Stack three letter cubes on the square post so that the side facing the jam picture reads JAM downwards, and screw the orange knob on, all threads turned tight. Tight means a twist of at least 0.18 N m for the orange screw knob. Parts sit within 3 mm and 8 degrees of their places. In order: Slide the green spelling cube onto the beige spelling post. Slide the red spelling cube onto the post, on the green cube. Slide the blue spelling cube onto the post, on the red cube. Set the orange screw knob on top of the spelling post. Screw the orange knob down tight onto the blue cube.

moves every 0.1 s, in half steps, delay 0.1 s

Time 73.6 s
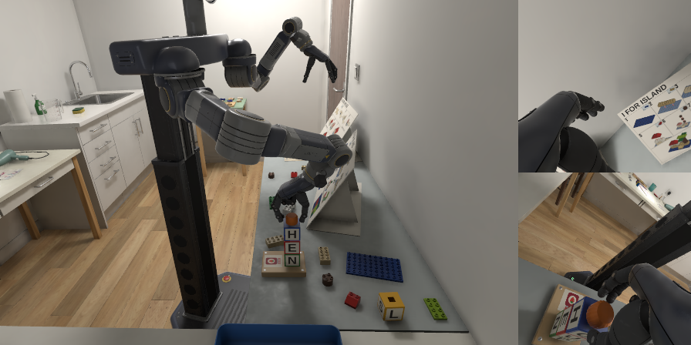C525 R513627440500600500401500516045t515517624i524576626m506577625r490541566l478539559e487547394 L556553580500600500405500531096t515512623i521394624m504394625r487393622l472396602e491555627

R497498500500408500500t500512500i500489500m500489500
R496498499500428500500t501509499i500495499m500496499r500500499
R496500499500460500500t500501500i500496500m500498500r500501500
R497500497500486500500t500503499i500496499m500498499
Rt500517496i499490498m500491498r500500499l501501499
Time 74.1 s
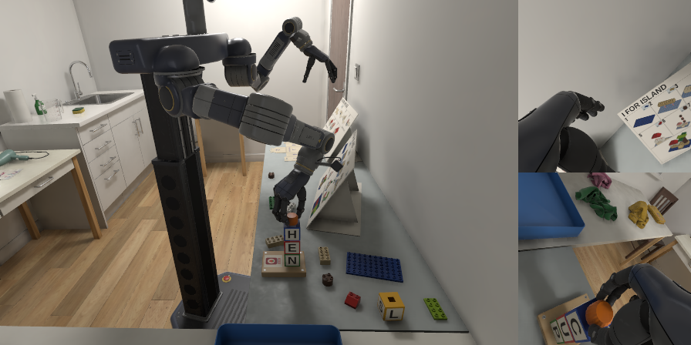C525 R513627440500600500416500445032t516523624i524569625m506570625r490540565l478539559e497543402 L556553580500600500405500531096t515512623i521394624m504394625r487393622l472396602e491555627

Rt502529491i498485495m500486495r500500497l501501497
R497500500500506500500t502525493i498489497m500490497
R497500500500530500500t502525493i498489497m500490497r500500497l501500497e496504496
R497500500500560500500i498488497r500500497
R496500499500584500500t503526492m499488496l500500498e466520472
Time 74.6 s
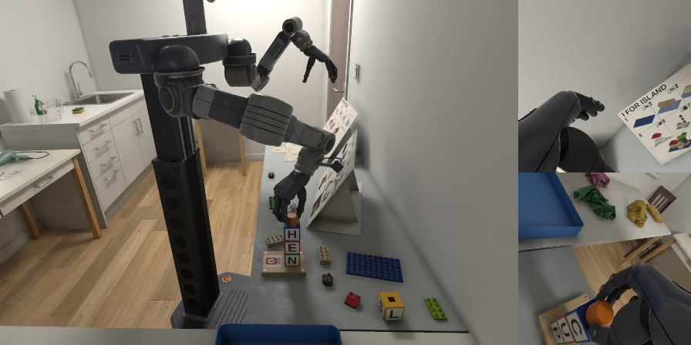C525 R513627440500600500412500452028t515524624i524566625m506567625r490540563l479540556e496543401 L556553580500600500405500531096t515512623i521394624m504394625r487393622l472396602e491555627

R496502499500600500500t503524492r500500497l500500498
R497502500501606499500t503526492i498487496l500500498e445520460
R497500500500606497500r500501497l500501498
R497500500499606499500t502525492m500489496l500501498e420518456
R499502499501606499500t503523493i498488497m500490496r500501498
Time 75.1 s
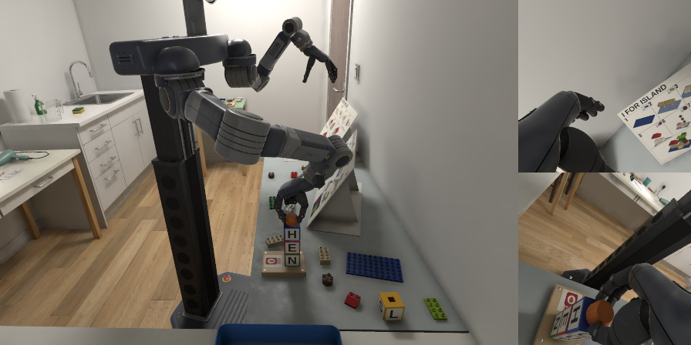C525 R513627440500600499409500541027t515525624i524566625m505567625r490540559l479540553e483548391 L556553580500600500405500531096t515512623i521394624m504394625r487393622l472396602e491555627

R499502499501606499500t503522494i498489497r500501498l500501499e404512463
R499500499499606499500t502521494m501491497
R497502497499606499500t502520494i498490497r499501499e397502476
R498502496500606497500r499501499
R498502496499604499500m500491497e405484488
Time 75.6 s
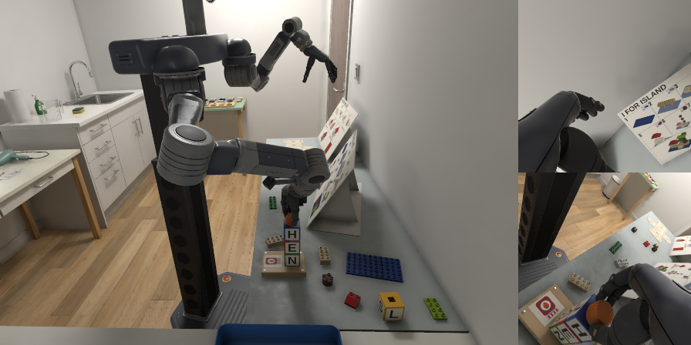C525 R513627440499600499486500599027t515525624i524566625m506567625r490542556l478541551e456551382 L556553580500600500405500531096t515512623i521394624m504394625r487393622l472396602e491555627

R498502496499600499500i498488496m500490496
R498502496499580499500t503521494r500501500e453462495
R498502496500556497500t503522493m500489496
R497500497499530499500t503524493i498487497m499488496e497468497
R497500497t502525492i498486496
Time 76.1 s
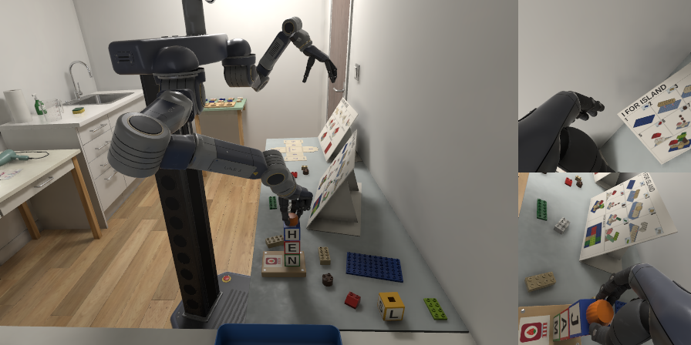C525 R513627440500600500563500578027t516525624i524567625m506568625r490543556l478541551e439545380 L556553580500600500405500531096t515512623i521394624m504394625r487393622l472396602e491555627

hold
Rt502524493
Rt501518495i498490497m500492497
Rt500506499i499496499m500497499
Rt500499500i500501500m500501500
Rt500498500i500502500m500502500
R497502497500496500500t500497500i500503500m500503500
R497500497500480500500t500496500i500504500m500504500
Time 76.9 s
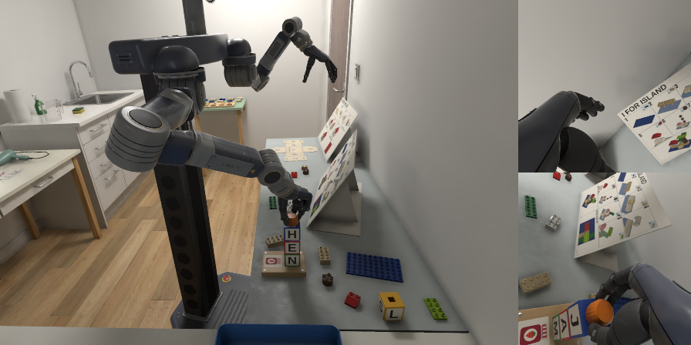C525 R513627440500600500566500575031t516524624i525569626m505569625r490543556l478541551e440542380 L556553580500600500405500531096t515512623i521394624m504394625r487393622l472396602e491555627

R497500500500458500500t499494500i499507500m501507500r500498503l500500503
R499500501500430500500i499507500r500499503l500499503
R499500501500406500500i499503500m501503500r500498506l501498506e567532504
R499498501500396500500
R499498501500394500500l500500503e604506514
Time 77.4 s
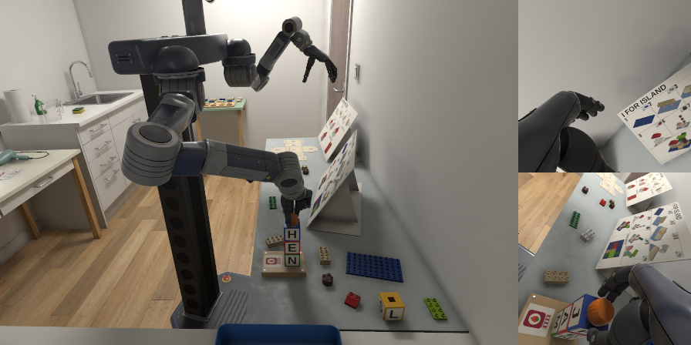C525 R513628439500600499521501598045t516518624i524578626m506577625r490542560l478540555e447550381 L556552579500600500405500531096t515512623i521394624m504394625r487393622l472396602e491555627

R497498503500392500500r500500502l500500502
R497498500499392501500r500500502e607492528
R497500500499394501500r500500502e609488538
R499500499499394501500r500500502l501500501
R497500500500392500500e588484546
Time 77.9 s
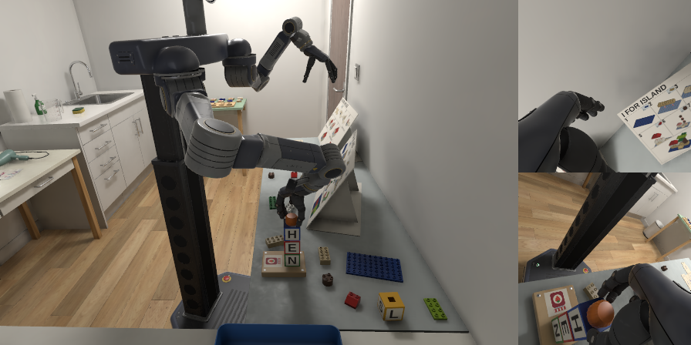C525 R513627440500600500429500570045t515517624i524577626m506577625r490541564l478539559e474550387 L556553579500600500405500531096t515512623i521394624m504394625r487393622l472396602e491555627

R497500500500394500500
R499500499499394499500e565478544
R497500497499396499500t500504500i500495500m500496500
R499498499499408501500t500512500i500487500m500488500e544476535
R497500500499428501500
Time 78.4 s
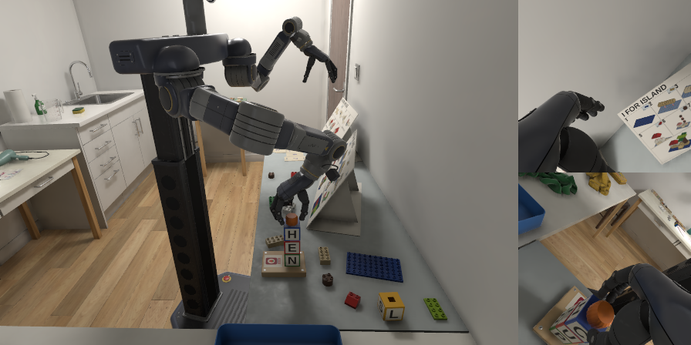C525 R513627439500600500403500477043t515518624i524576626m506576625r490541566l479539559e493545399 L556553580500600500405500531096t515512623i521394624m504394625r487393622l472396602e491555627

R497500500500458500500t500503499i500498499m500499499
R496500499t500513496i499497498m500498498r500500498l500500498
Rt501526492i498491497m499492496r500500497
Rt501532489i498486496m499488495l501500497
R496498499500506500500r500500497
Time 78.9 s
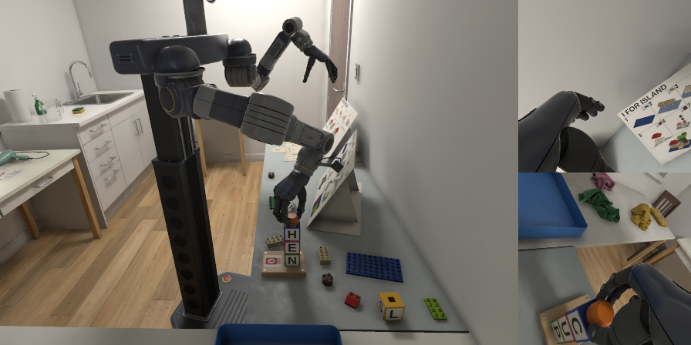C525 R514627440500600500417500444028t517524624i523567625m506568624r490541564l479539558e497543402 L556553580500600500405500531096t515512623i521394624m504394625r487393622l472396602e491555627

R493498499500532500500t501532488i499484495m500486495r500500497l501501498e493504493
R493500499500564500500l500500498
R494500500500588500500t502532488r500500497l500500498e465522470
R494500500500604500500m499485495l500500498
R494500500501612499500e437522456
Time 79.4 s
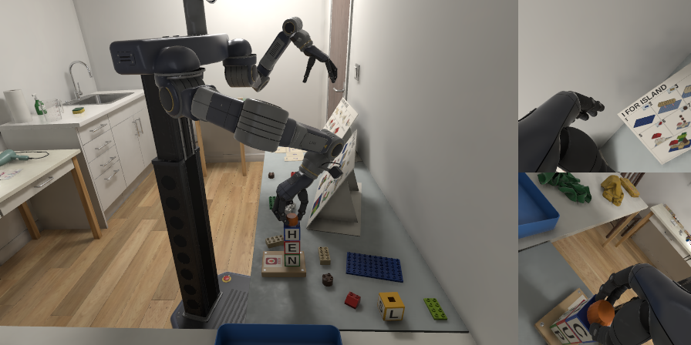C525 R514627440500600499402500482027t515525624i525566625m506568624r490541560l479540555e493545398 L556553580500600500405500531096t515512623i521394624m504394625r487393622l472396602e491555627

R494500500501612499500t504532488r500501498l500501498
R497500500500610500500e416520455
R499500501500606500500e412516460
R499500501501600499500i497486496r500501499l500501499e408510464
R499500499501594499500t504531489i497487496m500486495l500501499
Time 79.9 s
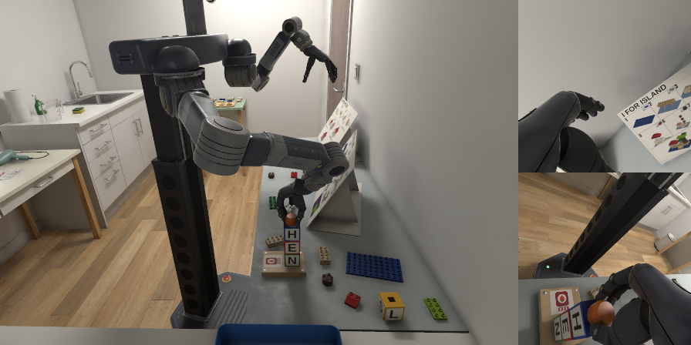C525 R513628440500600499433500574027t515525624i524566625m506568624r490541557l478541552e473550387 L556553580500600500405500531096t515512623i521394624m504394625r487393622l472396602e491555627

R499500499500586500500e416506479
R500500500500580500500t504530489r499501499
R500500500499574499500e430496490
R501500499500568497500
R500500497500560497500e449488496
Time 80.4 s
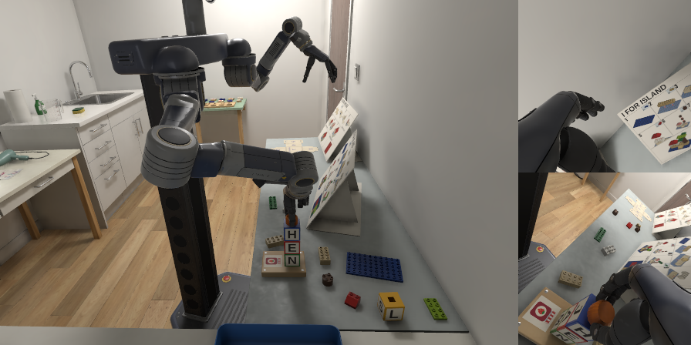C525 R513628440499600499507501600027t514526624i524566625m506568625r490543556l478542551e450551381 L556553580500600500405500531096t515512623i521394624m504394625r487393622l472396602e491555627

R503500497500554500500
R503500497500546500500t509529490m499484494e476476497
R504500496499540499500t511528490i498488496
R505500494499534499500t513528490
R505500494499528499500i498490497
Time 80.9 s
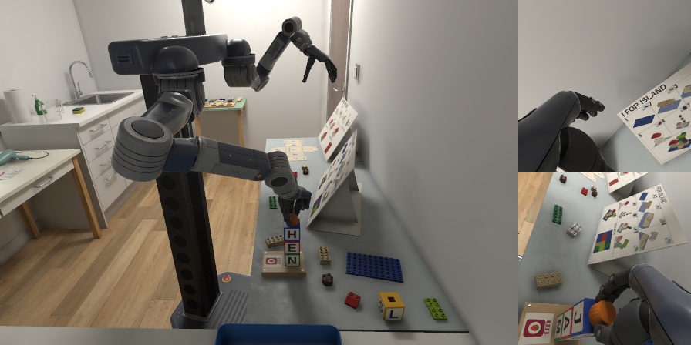C525 R512628440499600500551500586026t509526623i524565625m508570625r489543556l478542551e441547381 L556553580500600500405500531096t515512623i521394624m504394625r487393622l472396602e491555627

R505500494499522499500t514528490
R504500493499516499500
R503500494499510499500t514527491
hold
Rt516526491
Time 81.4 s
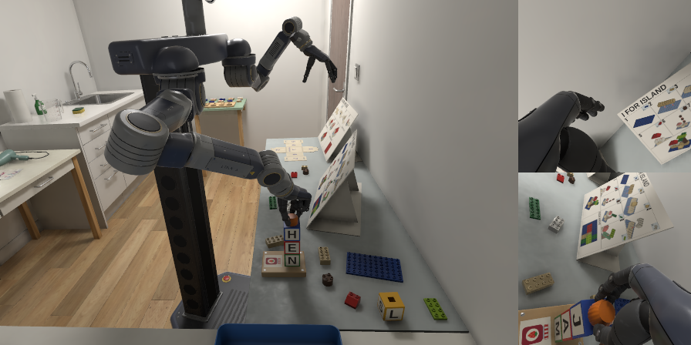C525 R513628440500600500565500576026t510526623i526565625m507569625r489543556l478542551e439544380 L556553580500600500405500531096t515512623i521394624m504394625r487393622l472396602e491555627

hold
Rt512520495i497491498m499488496
Rt503507499i499497499m499496499
Rt498500500i500501500m500501500
R501500496t499498500i500502500m500502500
R500498497t499500500i499500500m501501500
R497484497t500499500i499500500m500502500
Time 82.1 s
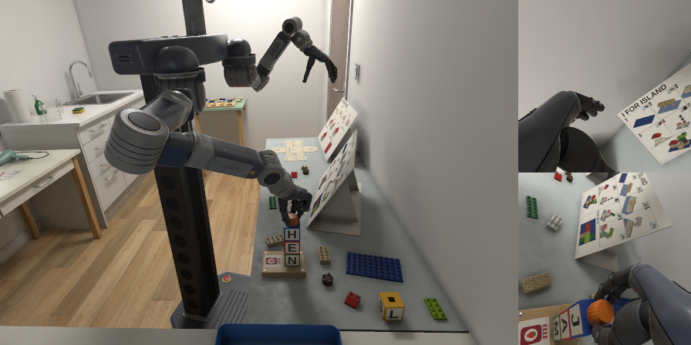C525 R513628440500600500565500576030t511524624i526569625m507570625r489543556l478542551e439543380 L556553580500600500405500531096t515512623i521394624m504394625r487393622l472396602e491555627

R493464499500496500500t500493500i500505500m500507500r500499501l500499501
R479438502500484500500t502486500i500516499m500515500r501497503l500500503e480468501
R465422503500470500500t503481500i498521499m500518500r500498506l501498505
R453426503500458500500t504486500i498515500m500511500r500499505l501499503
R448438503500454500500i498506500m499505500l501498505
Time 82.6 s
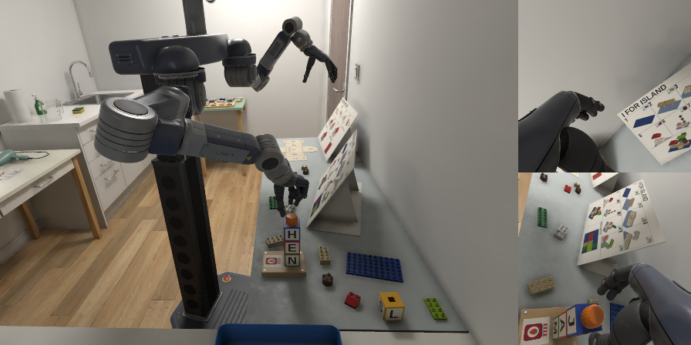C525 R510615440500600500556500583058t512511624i526583625m507585625r490540559l478541554e434537381 L556553579500600500405500531096t515512623i521394624m504394625r487393622l472396602e491555627

R459458503501462501500r500500502
R473476502501476501500t501500500r500500502e496490502
R487490502r500500502e504488501
R494498500499496501500r500500502l500500501e506498500
R497500500r500500502e501506499
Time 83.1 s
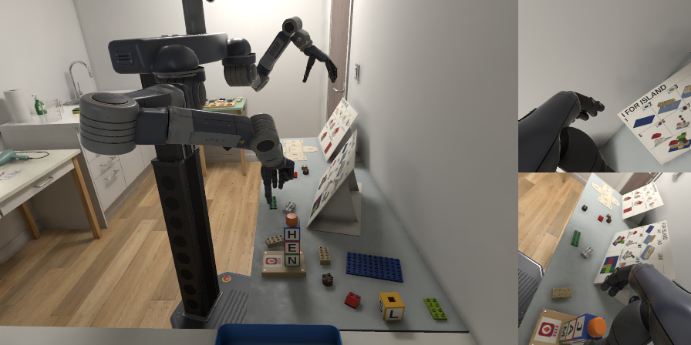C525 R501605440500600500532500595070t515504624i524589625m506589625r490540564l479539559e429535382 L556553579500600500405500531096t515512623i521394624m504394625r487393622l472396602e491555627

Re499504499
hold
hold
hold
hold
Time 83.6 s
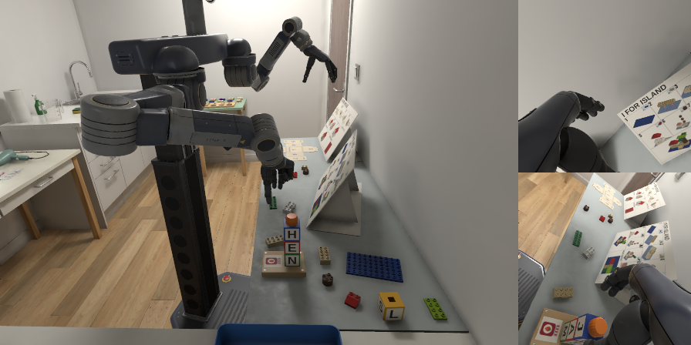C525 R501605440500600499531501595070t515504624i524589625m506589625r490540566l478539560e429536382 L556553579500600500405500531096t515512623i521394624m504394625r487393622l472396602e491555627

hold
hold
hold
hold
hold
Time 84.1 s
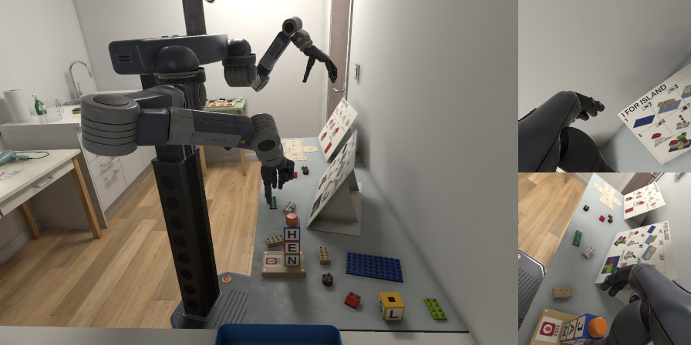C525 R501605440500600499531501595070t515504624i524589625m506589625r490540566l478539560e429536381 L556553579500600500405500531096t515512623i521394624m504394625r487393622l472396602e491555627

done
